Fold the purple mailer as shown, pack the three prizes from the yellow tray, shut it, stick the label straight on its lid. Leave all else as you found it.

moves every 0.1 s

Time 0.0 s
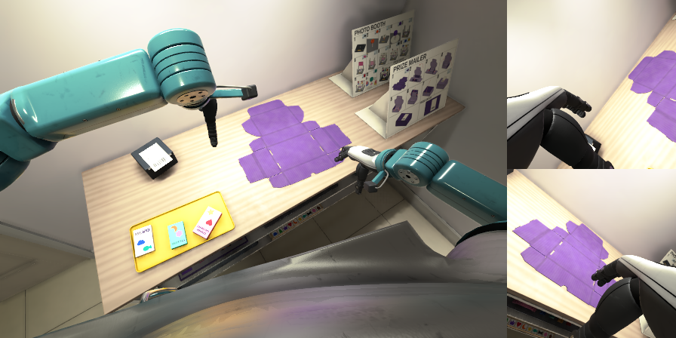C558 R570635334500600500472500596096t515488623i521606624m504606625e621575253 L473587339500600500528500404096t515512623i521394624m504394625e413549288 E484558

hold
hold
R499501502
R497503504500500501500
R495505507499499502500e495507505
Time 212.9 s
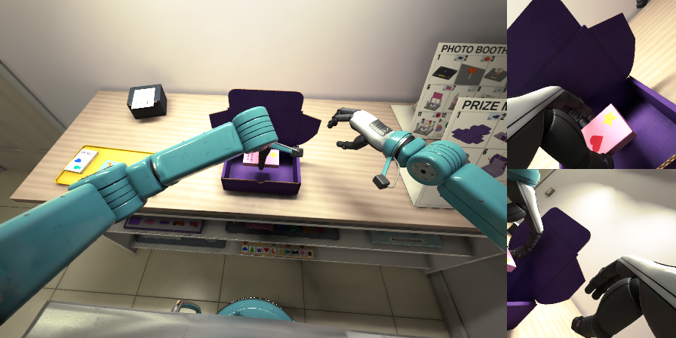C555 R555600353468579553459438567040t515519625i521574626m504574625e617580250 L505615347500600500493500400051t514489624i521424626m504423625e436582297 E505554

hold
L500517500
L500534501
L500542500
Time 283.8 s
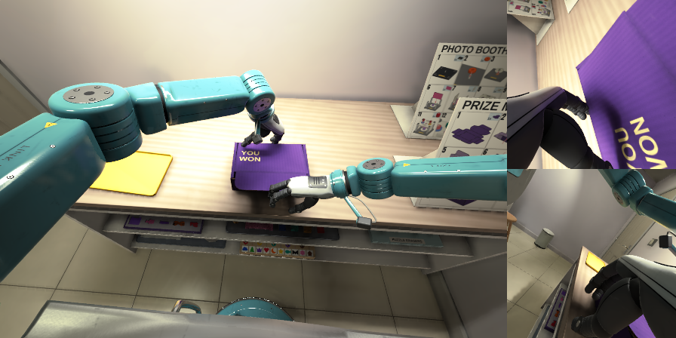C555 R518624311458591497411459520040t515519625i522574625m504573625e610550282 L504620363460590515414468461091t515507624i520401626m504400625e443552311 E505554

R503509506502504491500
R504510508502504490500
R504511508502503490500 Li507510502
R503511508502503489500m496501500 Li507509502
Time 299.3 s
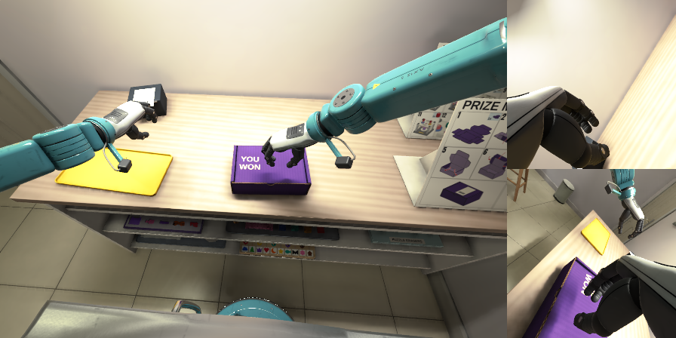C555 R518609336497599511402495519030t515525625i521569625m504569625e581512296 L423601361498585553468549419030t515475624i521431625m504430625e371557262 E505554

R507494506508501502500 L453498501506482494500
R507494507509501502500 L452498501506482495500
R508494508510501503500 L452497500506482495500
R510494509511501503500 L453497500505482495500
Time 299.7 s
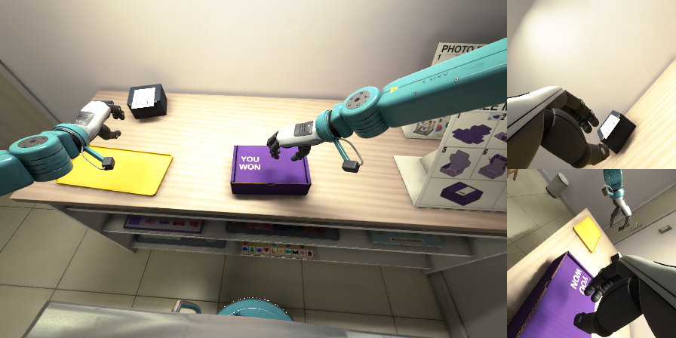C555 R521606340494597525403489520030t515525625i521569625m504569625e589514293 L402600361490581558493558419030t515475624i521431625m504430625e368554255 E505554

R510495510512501503500 L453497501505482494500
R510496510513500504500 L453497501506482494500
R511496511514500504500 L453497501506483495500
R512497511515501504500 L453497501505483495500
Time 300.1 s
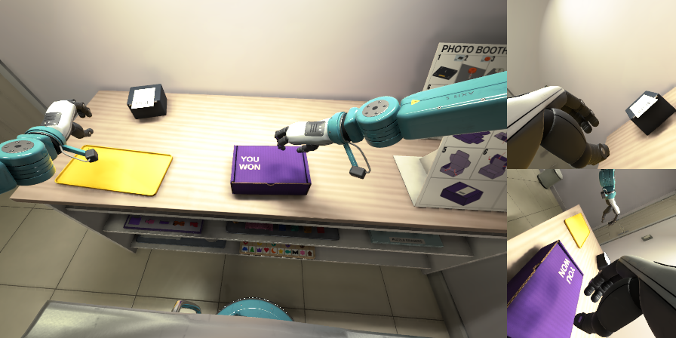C555 R525604345489589543404480517030t515525625i521569625m504569625e600521289 L382598362481577561519564425030t515475624i521431625m504430625e366551252 E505554

R512497512515501504500 L452497501505482495500
R512498513516501505500 L453497500505482495500
R511498511514501504500 L461497500505485495500e500499501
R508500506508501502500 L478499500503491498500e500499501
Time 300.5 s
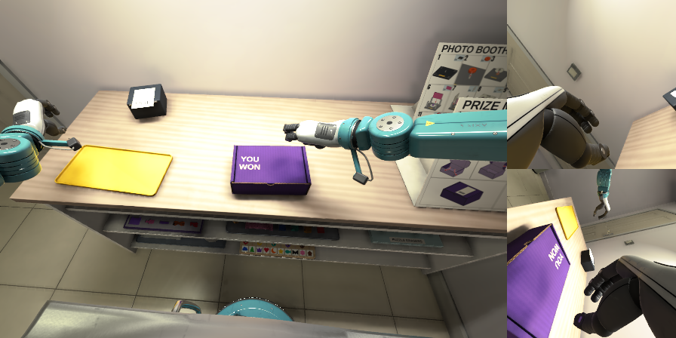C555 R530602351485578561405471514030t515525625i521569625m504569625e610536283 L363597362473574561540567437030t515475624i521431625m504430625e366550252 E505554

R502500502 L493500500501497500500
hold
hold
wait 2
L501500501
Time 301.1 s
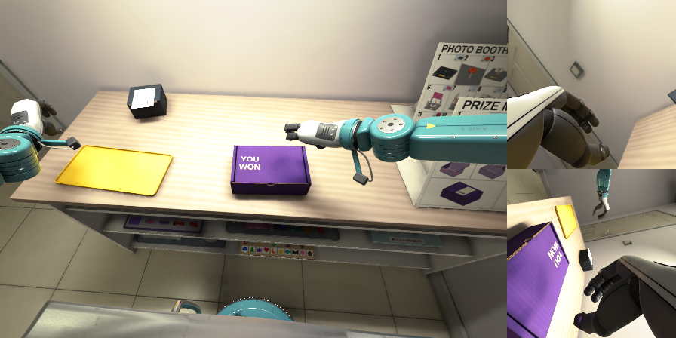C555 R530602351485577562405471514030t515525625i521569625m504569625e611537282 L363597362472574561540567437030t515475624i521431625m504430625e366550252 E505554

hold
hold
hold
B500500497
B500500485
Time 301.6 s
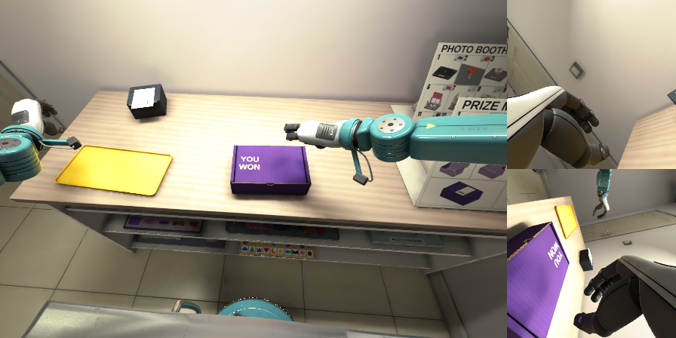C555 R530602351485577562405471514030t515525625i521569625m504569625e611537282 L363597362472574561540567437030t515475624i521431625m504430625e366551252 E505554

B500500467
B500500452
B500500445
B500500448
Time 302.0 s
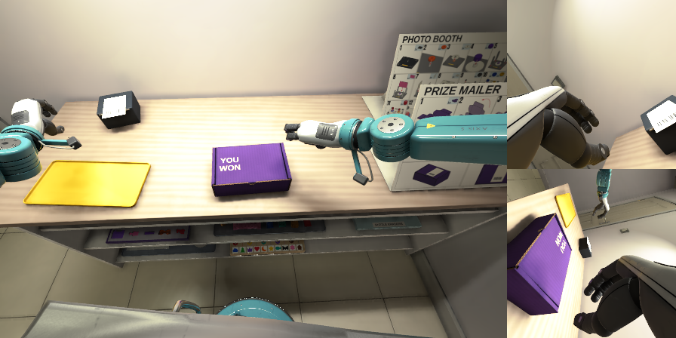C555 R530603351485577562405471514030t515525625i521569625m504569625e613537279 L363597362472574561540567437030t515475624i521431625m504430625e367551255 E505554

L500500499 B500500458
B500500475
hold
hold
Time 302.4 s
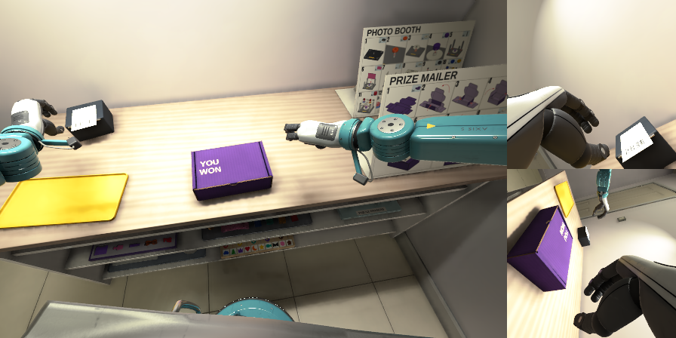C555 R530602351485577562405471514030t515525625i521569625m504569625e611537282 L363597362472574561540567437030t515475624i521431625m504430625e366551252 E505554

hold
hold
hold
L501515507505500502500
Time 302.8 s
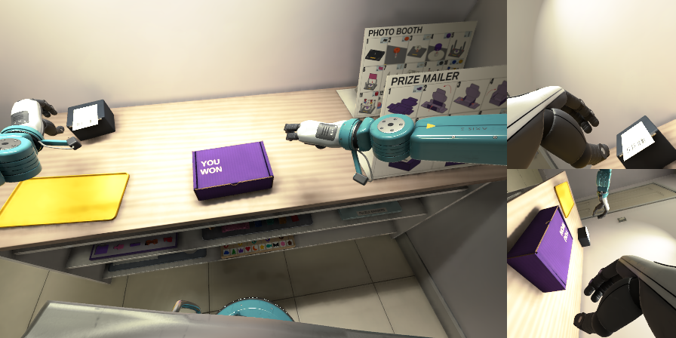C555 R530603351485577562405471514030t515525625i521569625m504569625e611537282 L363597362472574561540567437030t515475624i521431625m504430625e366551252 E505554

L502531515509500504500
L503537518510500504500
L501533518509500504500
L498530518508500504500
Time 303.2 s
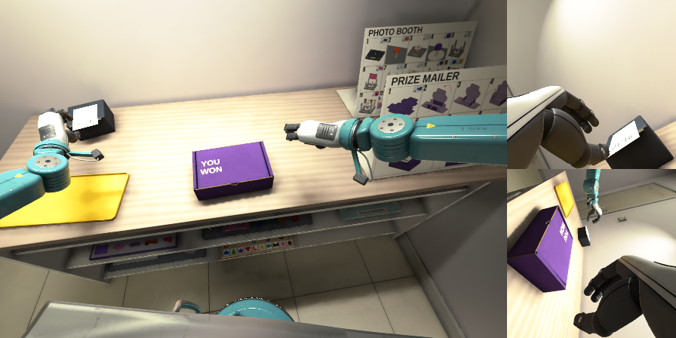C555 R530603351485577561405471514030t515525625i521569625m504569625e611537282 L364608368468565569536576445030t515475624i521431625m504430625e374569257 E505554

L495527518506500503500
L494522517504500502500
L493515517503500502500
L492509516
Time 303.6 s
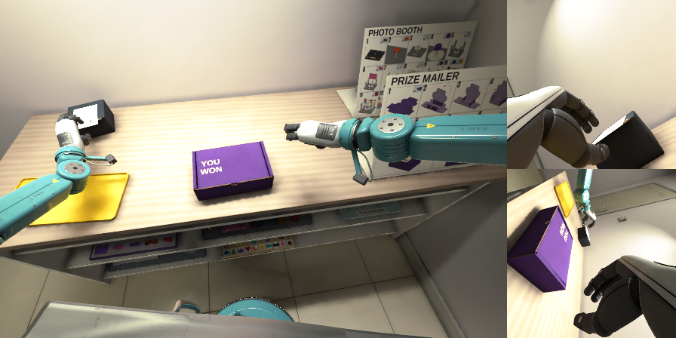C555 R530602351485577562405471514030t515525625i521569625m504569625e611537282 L361619377466557574533581452030t515475624i521431625m504430625e384580265 E505554

L492504516500500500500
L493501515
L494500513
L496500508
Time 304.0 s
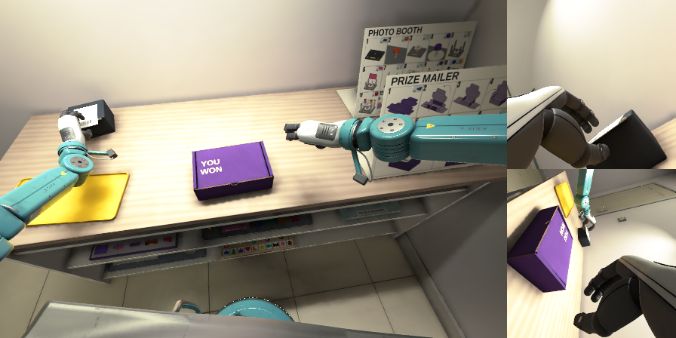C555 R530602351485577562405471514030t515525625i521569625m504569625e611537282 L358620383466557574533581452030t515475624i521431625m504430625e389581272 E505554

hold
hold
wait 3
L499500500
hold
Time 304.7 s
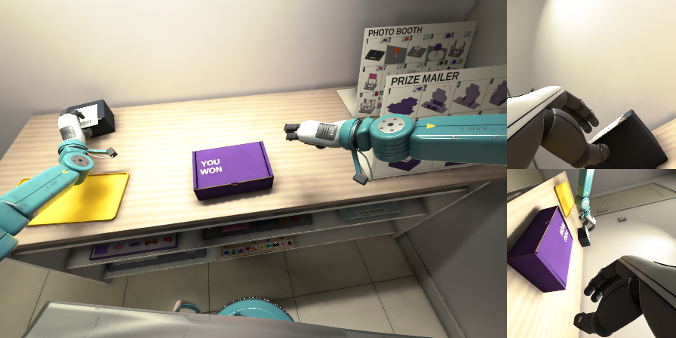C555 R530603351485577562405471514030t515525625i521569625m504569625e611537282 L357620384466557574533581452030t515475624i521431625m504430625e389581273 E505554

L499500500
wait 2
Lt500497500i500502500m500503500
Lt500495500i500504500m500505500
Lt500495500m500505500
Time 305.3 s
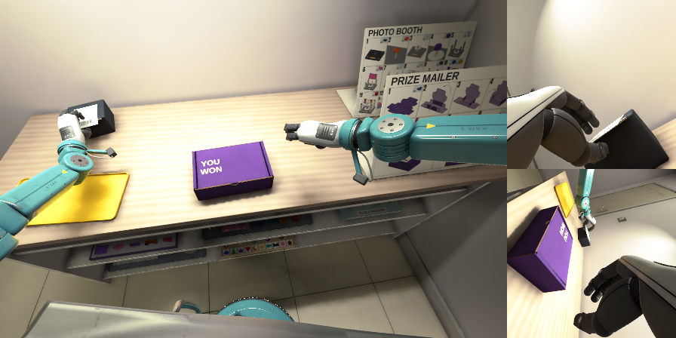C555 R530603351485577562405471514030t515525625i521569625m504569625e611537282 L357620384466557574533581452024t515472624i521433625m504434625e389581273 E505554

Lt500495500i500504500m500505500
Lt500496500i500504500m500505500
Lt500496500i500504500m500505500
Lt500496500i500504500m500505500
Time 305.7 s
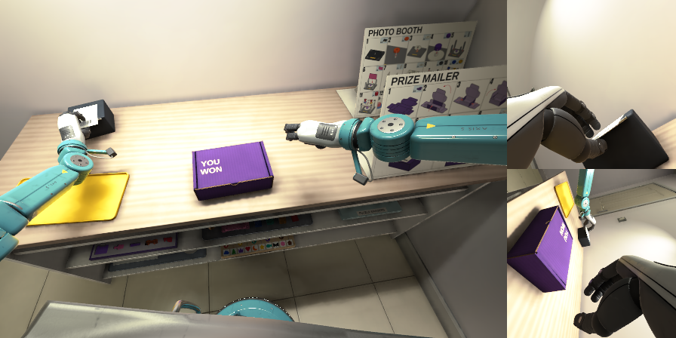C555 R530602351485577562405471514030t515525625i521569625m504569625e611537282 L357620384466557574533581452014t515467624i521438625m504440626e389581273 E505554

Lt500496500i500504500m500505500
Lt500496500i500504500m500506500
Lt500495500i500504500m500506500
Lt500495500i500504500m500501500
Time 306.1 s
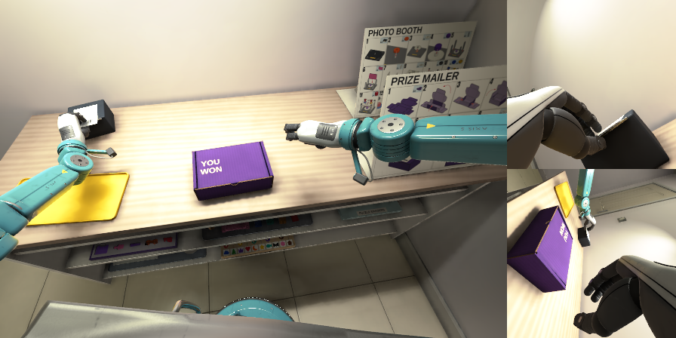C555 R530602351485577562405471514030t515525625i521569625m504569625e611537282 L357620384466557574533582452006t515464625i521443625m504444627e389581273 E505554

Lt500494500i500505500
Lt500499499i500505500
Li500505500
Lt500494498i500502499m500504498
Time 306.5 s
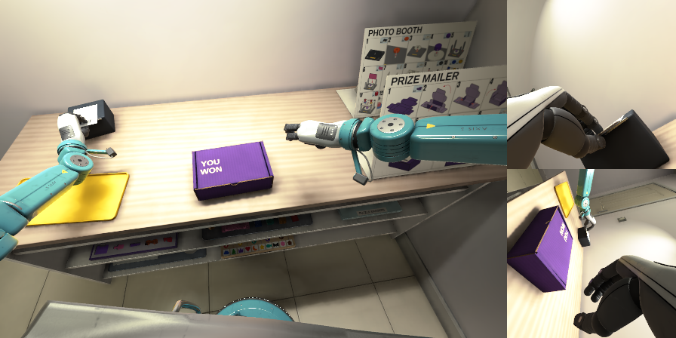C555 R530603351485577562405471514030t515525625i521569625m504569625e611537282 L357620384466557574533582452003t515463625i521447626m504444626e389581273 E505554

Lt500487497i499503498m500505498
Lt501482495i499506497m500506498
Lt501486495i499508496m500507497
hold
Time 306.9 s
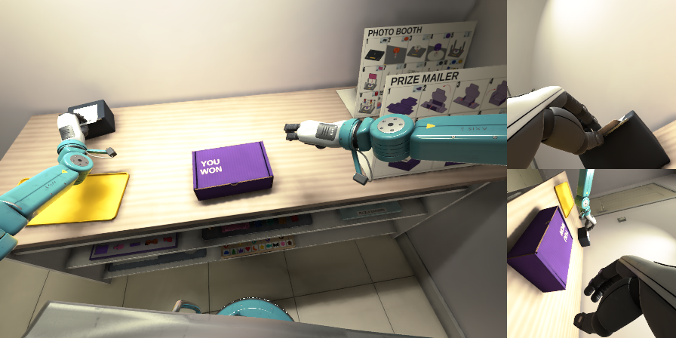C555 R530602351485577562405471514030t515525625i521569625m504569625e611537282 L357619384466557575533582453000t515458624i521446625m504443626e389581273 E505554

Lt501489496i500509496m501508496
hold
hold
Li499508497
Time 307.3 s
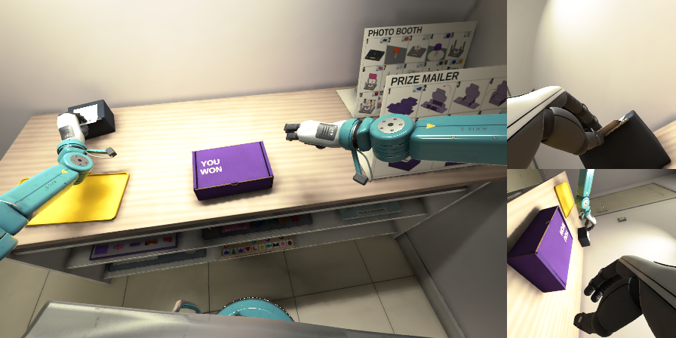C555 R530603351485577562405471514030t515525625i521569625m504569625e611537282 L357619384465557575533582453000t515458624i522446625m504444626e389581273 E505554

L500501500
L501495499
L501487497
L502479495
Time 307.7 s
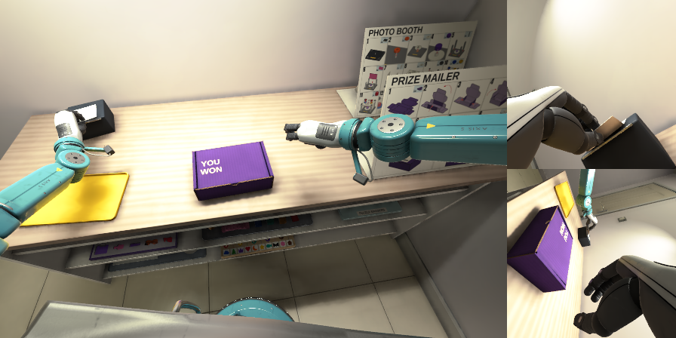C555 R530603351485577561405471514030t515525625i521569625m504569625e611537282 L358616383466558574533581452000t515457624i521447625m504446625e387580271 E505554

L503474492e481486486
L505469489i499508497m500504498e477481483
L506466486e476478480
L508470483
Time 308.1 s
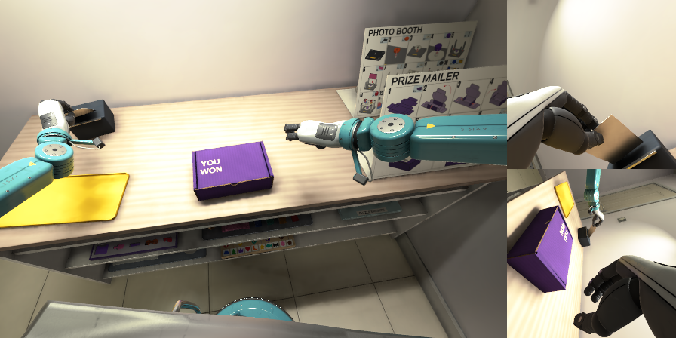C555 R530603351485577562405471514030t515525625i521569625m504569625e611537282 L359604379466558574533581452000t515457624i521447625m504446625e378572263 E505554

L510477482
L514487483
L517492484
L522494485500501500500
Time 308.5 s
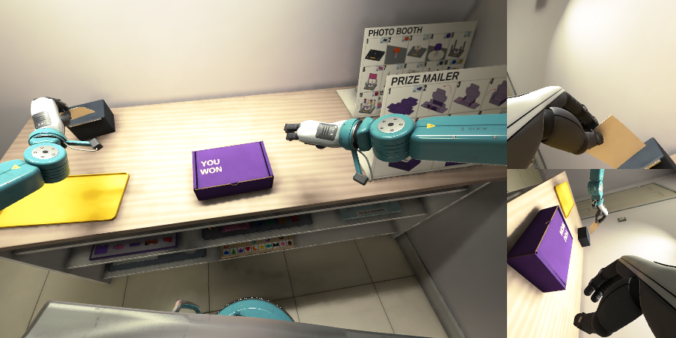C555 R530602351485577562405471514030t515525625i521569625m504569625e611537282 L366597371466558574533581452000t515457624i521447625m504446625e373566257 E505554

L527495485
L532495484500502500500
L536496485500502500500
L540496485500502500500e501502499
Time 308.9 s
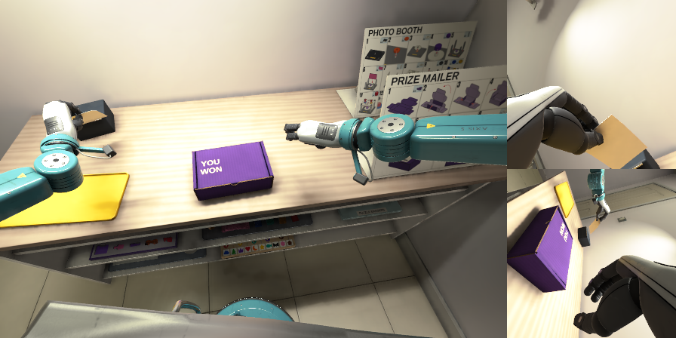C555 R530602351485577562405471514030t515525625i521569625m504569625e611537282 L381595364468558575532581451000t515457624i521447625m504446625e371565255 E505554

L544496485500502500500e503506501
L547495486501503500500e506511503
L550497486500503500500e509517504
L551497486500503500500e512521506
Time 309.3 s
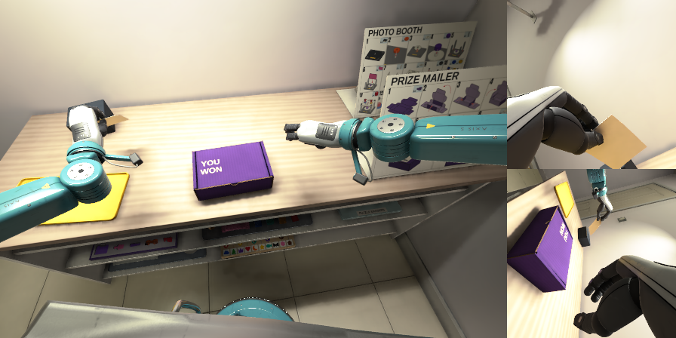C555 R530603351485577562405471514030t515525625i521569625m504569625e611537282 L399594359470557576530582450000t515457624i521447625m504446625e374569256 E505554

L553497486500503500500e516524507
L554497487500503500500e520527509
L555497487500503500500e525529511
L555498488500503500500e528530512
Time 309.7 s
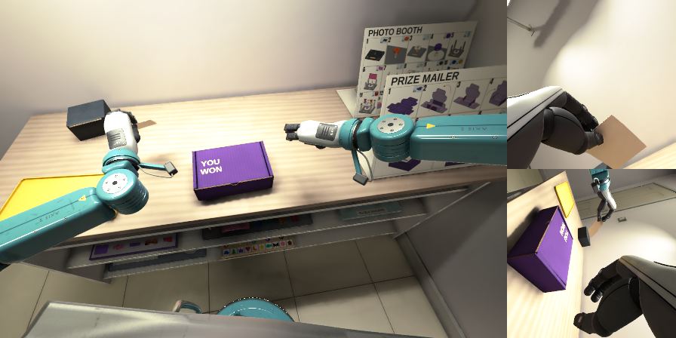C555 R530603351485577562405471514030t515525625i521569625m504569625e611537282 L425592352474558577528581449000t515457624i521447625m504446625e382581259 E505554

L555497489500503500500e532529513
L554498489500503500500e535527513
L553498489500503500500e537525512
L552498489500504500500e538522511
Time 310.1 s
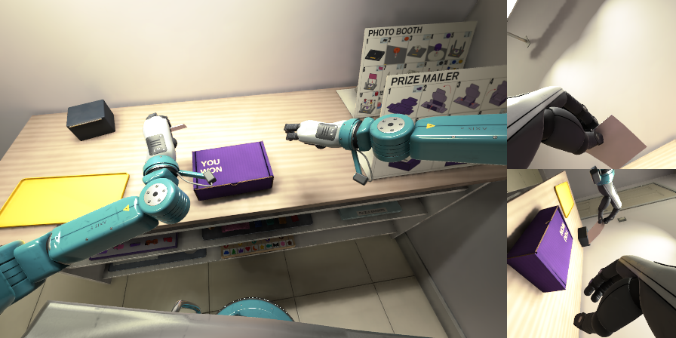C555 R530602351485577562405471514030t515525625i521569625m504569625e611537282 L445591348476558578526581448000t515457624i521447625m504446625e397593265 E505554

L551498490e538519511
L548499491500503500500e538516510
L545499492500503500500i499509496m500503499e536513508
L541499493500503500500e534510507
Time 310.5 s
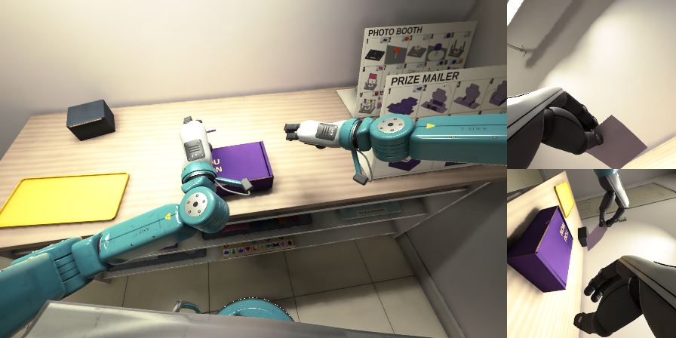C555 R530603351485577562405471514030t515525625i521569625m504569625e611537282 L468590344480558579523581447000t515457624i520447625m504446625e413600269 E505554

L538499494500503500500e532507506
L534500494e528506505
L530500495500502499500
L524500496
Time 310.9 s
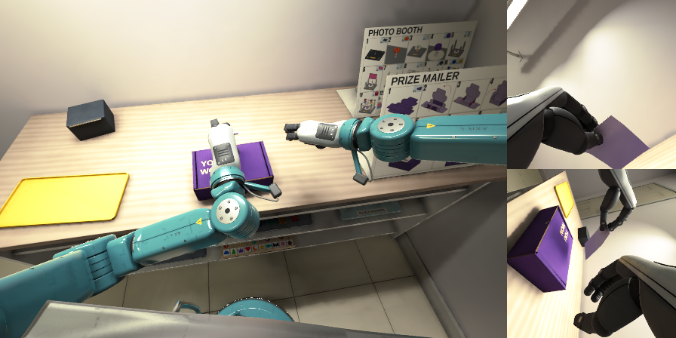C555 R530602351485577562405471514030t515525625i521569625m504569625e611537282 L482590341483558580522581446000t515457624i520447625m504445626e426602271 E505554

L519499497500502500500
L513500498
L507502499
L503512500
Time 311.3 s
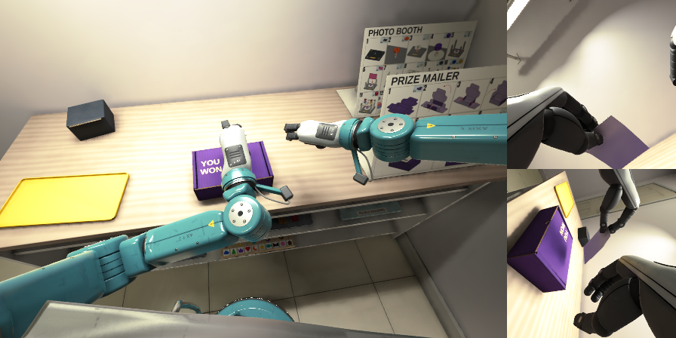C555 R530602351485577562405471514030t515525625i521569625m504569625e611537282 L487591340484558580521581446000t515457624i520447625m504445626e431603271 E505554

L501521500
L500517500
hold
hold
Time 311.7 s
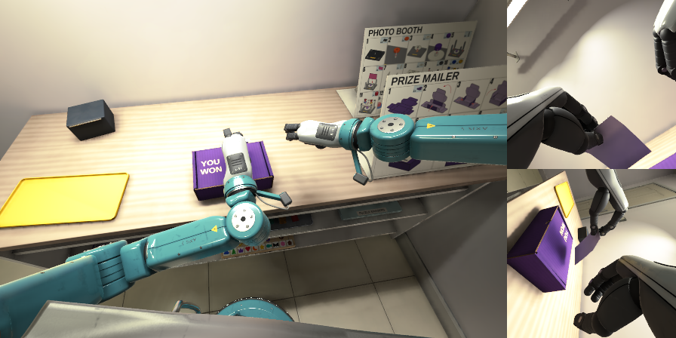C555 R530602351485577562405471514030t515525625i521569625m504569625e611537282 L487596340484558580521581446000t515457624i520447625m504445626e431604269 E505554

hold
L499505504500500502500
L498510508500500504500e496497504
L498513509499501504500e496497505
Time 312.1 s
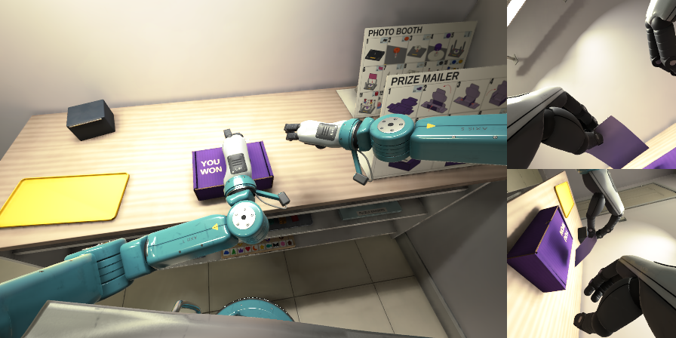C555 R530603351485577562405471514030t515525625i521569625m504569625e611537282 L487599343482557580518582446000t515457624i520447625m504445626e430604270 E505554

L499512508499501504500
L500507505
L500502502
hold
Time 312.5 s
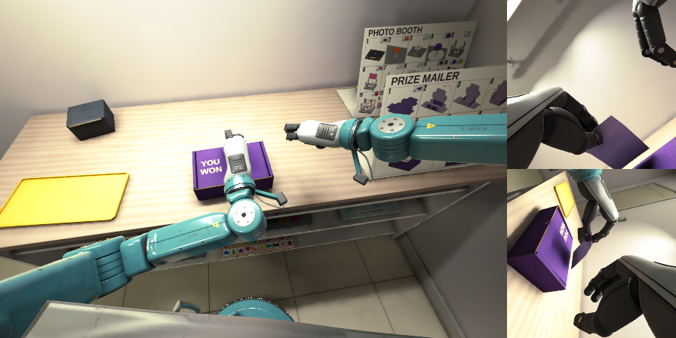C555 R530602351485577562405471514030t515525625i521569625m504569625e611537282 L487602344481557580515582445000t515457624i520447625m504445626e429603271 E505554

hold
L500504499
L501509497
L501511494502500500500
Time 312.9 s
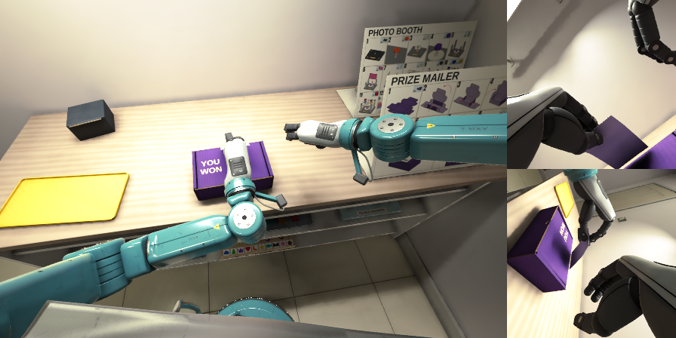C555 R530602351485577562405471514030t515525625i521569625m504569625e611537282 L487604344481557580515582445000t515457624i520447625m504445626e429603270 E505554

L502512491504500501500
L502512490506500501500
L502513489507500501500
L502513490506500501500
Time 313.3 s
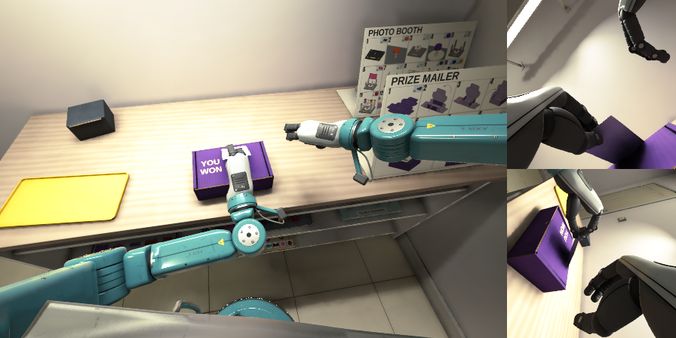C555 R530602351485577562405471514030t515525625i521569625m504569625e611537282 L487608340480550584514586452000t515457624i520447625m504445626e430605267 E505554

L502514492506501502500
L501515494505501501500
L500515495504500501500
L500509497503500501500t502491496i500509496
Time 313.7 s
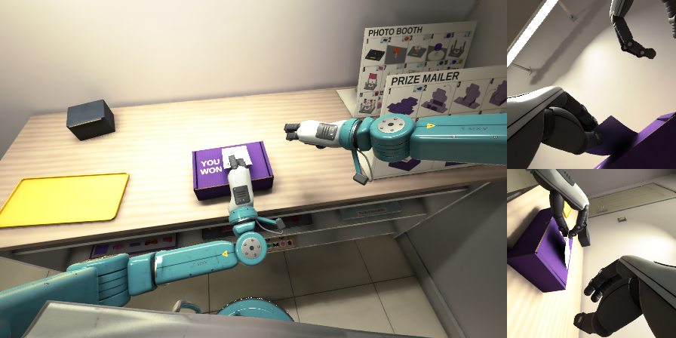C555 R530602351485577562405471514030t515525625i521569625m504569625e611537282 L488615337480543588512590459000t515457624i520447625m504445626e430606265 E505554

L501503499
hold
L500500500
R496500501
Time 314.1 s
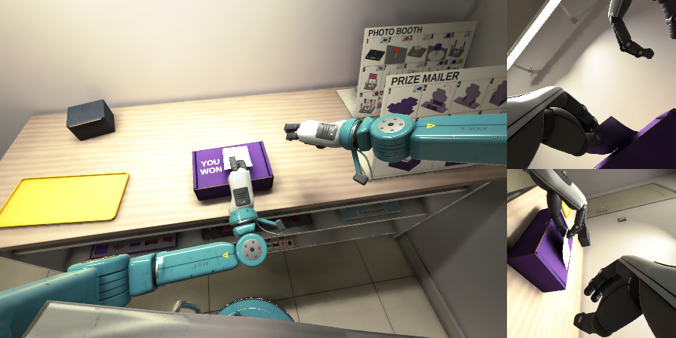C555 R530602351485577562405471514030t515525625i521569625m504569625e611537282 L488615337480542589512591460000t515458623i521448624m504446625e431606264 E505554

R478500505497497497500 L500500500
R458500509494494494500 L501500500500499500500
R450500511493493493500
R452501510493493493500
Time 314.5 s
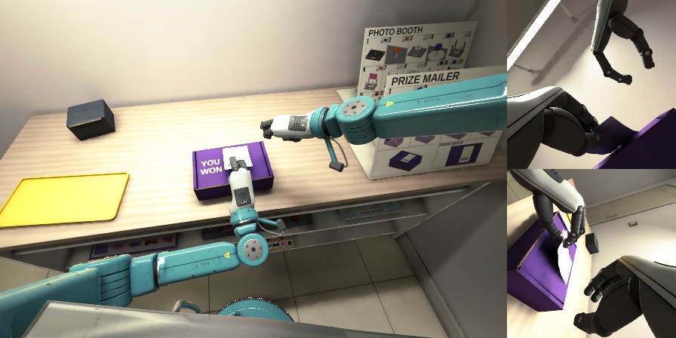C555 R513603354487583554402479508030t515525625i521569625m504569625e596529293 L488615337479542588512591460000t515458623i521448624m504446625e432606264 E505554

R457501508494494494500 L501500499500499500500
R461502507495495495500
R465504506495495495500
R468504505495495496500 L500500500500499500500
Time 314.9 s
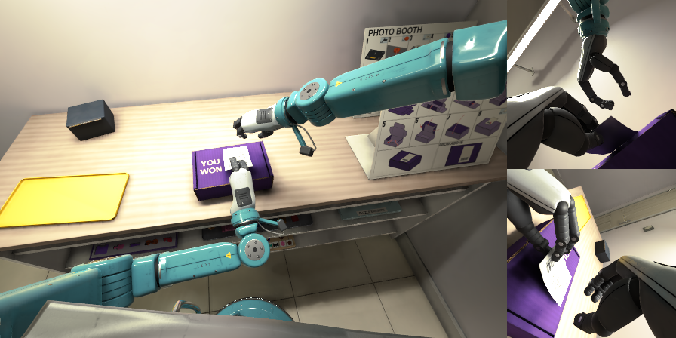C555 R497604357489588546401487501030t515525625i521569625m504569625e574523300 L488615337478542588512591460000t515458623i521448624m504446625e432606264 E505554

R471505504496496496500 L501500500
R476506504497497497500
R481507503498497498500 L501500500500499500500
R485508502498498498500
